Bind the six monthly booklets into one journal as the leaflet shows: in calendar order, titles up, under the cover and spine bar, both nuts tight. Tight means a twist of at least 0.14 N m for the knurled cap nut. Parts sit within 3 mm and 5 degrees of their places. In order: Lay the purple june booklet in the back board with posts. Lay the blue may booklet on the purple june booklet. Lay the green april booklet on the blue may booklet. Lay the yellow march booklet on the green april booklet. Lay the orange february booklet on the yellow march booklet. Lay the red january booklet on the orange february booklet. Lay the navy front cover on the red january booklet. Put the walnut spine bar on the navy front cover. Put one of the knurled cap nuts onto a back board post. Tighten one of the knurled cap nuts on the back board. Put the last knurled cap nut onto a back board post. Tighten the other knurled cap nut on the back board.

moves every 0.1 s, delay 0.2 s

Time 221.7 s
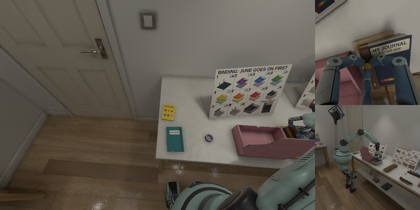C556 R687664318500600499556499417012t500485631i513506632m488506631e623552283 E500556

R499501500500556500500
R500501500500555500500
R500501500500553500500
R500501500500543500500
R500501500500530500500
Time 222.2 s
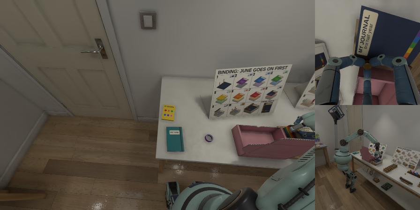C556 R687664318500600499455500411012t500485632i513506632m488506631e623553283 E500556

R500501500500517500500
hold
hold
R500500500500495500500t500503498i494498496m504497497
R500500500500487500500t500501499i498499499m502499499
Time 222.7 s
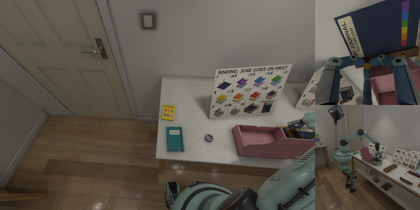C556 R687664318500600499425500434012t500485632i513506632m488506631e623553283 E500556

R500500500500470500500t500499500i501500500m499501500
R500500500500453500500t500497500i503501500m498502500
R500500500499445500500t500497500m498502500
R500500500500443500500
R500500501500443500500i501500500
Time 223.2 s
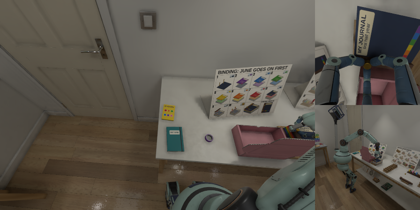C556 R687664318500600499469499405017t500483632i514508632m486507632e623552283 E500556

R500500500500445500500
R500500500500445500500i501501500m499501500
R500499500500443500500
R500499500500444500500
R500500500500444501500t500500501
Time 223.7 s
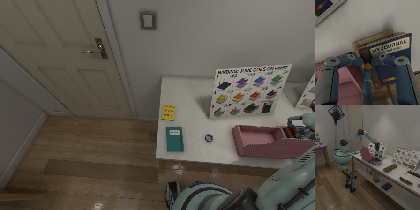C556 R687664318501600499569499427020t500481632i516508632m485508632e623552283 E500556

R501500500499444501500m499501501
R501500500500444500500
R500499500500445500500
R500499499500445500500
R500500500500444500500
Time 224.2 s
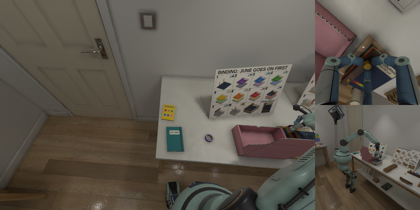C556 R687663318500600499597500525021t500481632i516509632m484509633e623553283 E500556

R500500500500444500500
R500500500500444500500
R500500500500445500500
R500500500500444500500
R500499500499445500500
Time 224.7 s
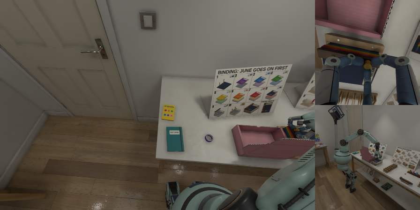C556 R687663318501600499525501597021t500481632i516509632m484509633e623552283 E500556

R500499500499444500500
R500500500500443500500
R500500500500444500500
R500499500500444500500
R500499500500443500500
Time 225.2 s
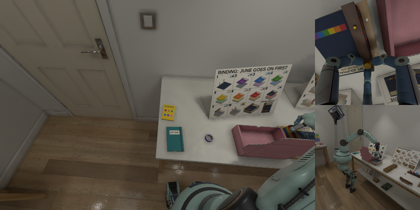C556 R687663318501600499428501569021t500481632i516509632m484509633e623552283 E500556

R500500500500445500500t500505500i496498500m504497500
R500500500500456500500
R500500500500468500500t500505500m505497500
R500500500500490500500t500499500m501500500
R500500500500512500500t500501498i497498498m504499497
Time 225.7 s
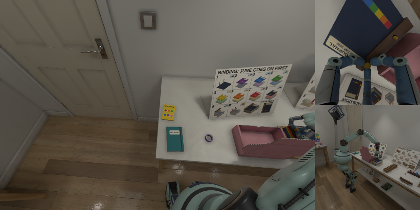C556 R687663318500600499401500487016t500484633i514508632m486508633e623552283 E500556

R500500500500533500500t500504497i494497496m507497495
R500500500500548500500t500507496i492495495m509495494
R500500500500555500500t500506497i493496495
R500500500500556500500m507494495
R500500500500556500500
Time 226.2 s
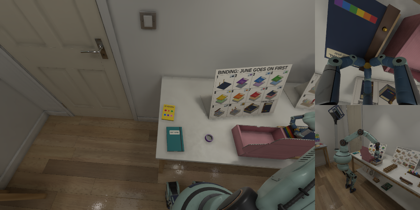C556 R687663318500600499404501529013t500485632i513507632m488508632e623552283 E500556

R500500499500557500500
R500500499500555500500i493497496
R500500500500556500500
R500500500500555500500
R500500500500556500500
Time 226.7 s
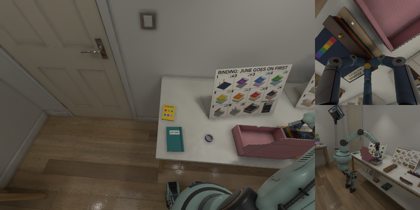C556 R687663318501600499479501598013t500486632i513506632m488508632e623552283 E500556

R500500500500556500500
R500500499500555500500
R500500499501555500500
R500500500501556500500
R500500500500557500500
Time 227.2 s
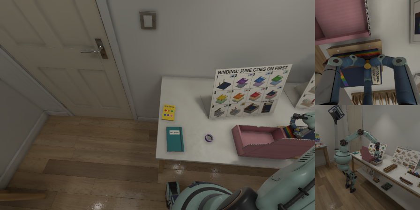C556 R687663318500600499575501566013t500486632i513507632m488508632e623552283 E500556

R500500500500557500500m506493495
R500500500500556500500
R500500499500556500500
R500500500500555499500
R500500500500556499500
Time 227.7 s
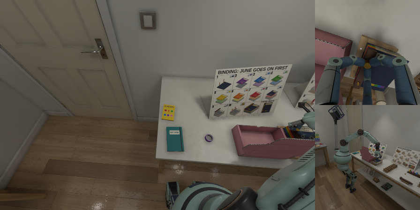C556 R687663318500600499594500467013t500485632i513506632m487507632e623553283 E500556

R500500500500557500500
R500500500500557500500
R500500500500556500500
R500500500500555500500
R500500500500556500500
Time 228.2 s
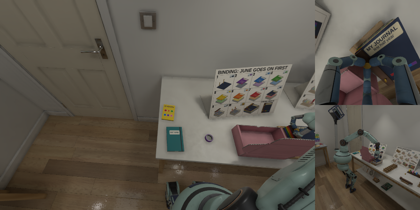C556 R687663318500600499517499401013t500485632i513506632m487506632e623553283 E500556

R500500500500554500500
R500500500500544500500
R500500500500531500500
R500500500500517500500
hold
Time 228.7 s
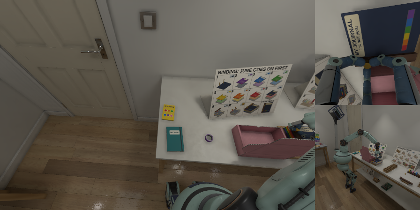C556 R687663318500600499435499424013t500485632i513506632m487506632e623553283 E500556

hold
R500499500500495500500t500504498i494499497m505496496
R500499500500487500500t500501499i498499499m502499499
R500500500500470500500t500499500i501500500m499500500
R500500500500453500500t500497500i503501500m498501500
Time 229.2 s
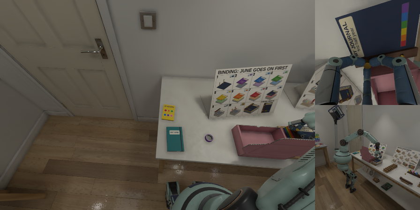C556 R687663318500600499426500433013t500485632i512506632m487506632e623552283 E500556

R500500500500445500500t500497500i503501500m498501500
R500500500500445500500
R500500500500444500500m499501500
R500500500500444500500i501501500m499501500
R500500500500444500500m499502500
